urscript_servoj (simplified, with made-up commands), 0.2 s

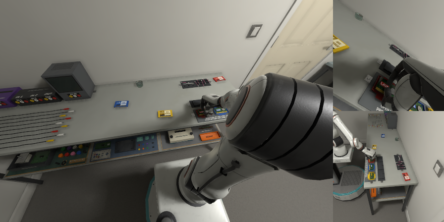R joints 41 -4 137 49 35 -96, 457 -195 16, 2 3 -100, 100 0 2, 0, tips 24 50 155, 26 80 157, 9 64 89, -14 61 79, -31 60 72. Torso joints 376. Base. Camera 15 143 636, 62 -10 -78, -16 -99 0
servoj([0.7166, -0.0767, 2.3900, 0.8471, 0.6156, -1.6830])
rq_move(255)
set_thumb([0.024, 0.050, 0.155])
set_index([0.026, 0.080, 0.157])
set_middle([0.009, 0.064, 0.089])
set_ring([-0.014, 0.061, 0.079])
set_little([-0.031, 0.060, 0.072])
set_torso([0.376])
set_base([0.000, 0.000, 0.0000])

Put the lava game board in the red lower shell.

servoj([0.7164, -0.0703, 2.3920, 0.8609, 0.6101, -1.6945])
set_thumb([0.025, 0.056, 0.152])
set_index([0.027, 0.074, 0.154])
set_middle([0.009, 0.063, 0.089])
set_ring([-0.015, 0.061, 0.079])
set_base([0.000, 0.000, -0.0002])
